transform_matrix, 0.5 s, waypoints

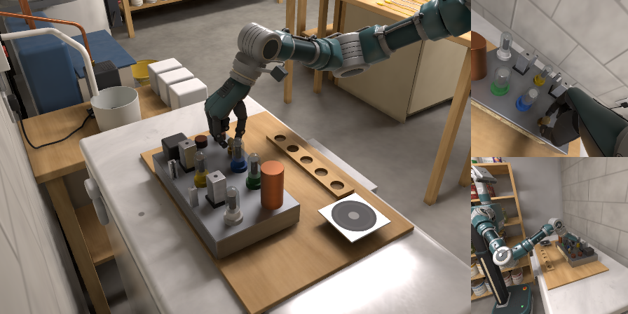R 617 -260 96, -5 2 -100, 98 18 -5, 10, tips 16 28 124, 15 61 126, 6 45 70, -10 41 62, -21 41 55. Base. Camera 854 516 652, -25 -76 -60, -94 33 -4
matrix: -0.176 0.983 -0.055 0.617 0.984 0.177 0.021 -0.260 0.031 -0.050 -0.998 0.096; gripper: 0.010; thumb: 0.016 0.028 0.124; index: 0.015 0.061 0.126; middle: 0.006 0.045 0.070; ring: -0.010 0.041 0.062; little: -0.021 0.041 0.055
base: 0.000 0.000 0.000

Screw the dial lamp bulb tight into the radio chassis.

matrix: -0.175 0.983 -0.055 0.617 0.984 0.177 0.021 -0.261 0.030 -0.051 -0.998 0.096; gripper: 0.000; thumb: 0.004 0.037 0.123; index: 0.027 0.053 0.124; middle: 0.006 0.045 0.069
